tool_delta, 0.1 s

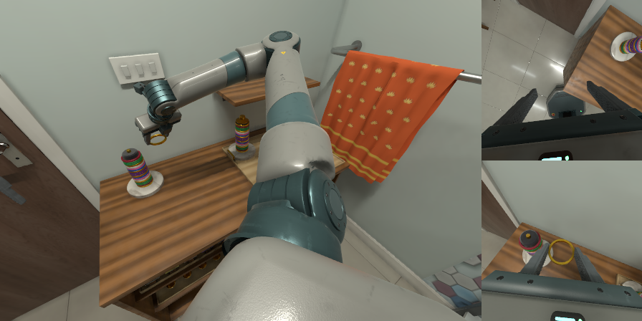R -322 377 564, -46 77 45, 69 -1 72, 65. L -491 298 156, 0 100 0, 40 0 92, 128. Base. Head -66 41. Camera 604, 0 66 75, 100 0 0

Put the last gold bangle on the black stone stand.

R527437508505500495495 L500500500500500500500
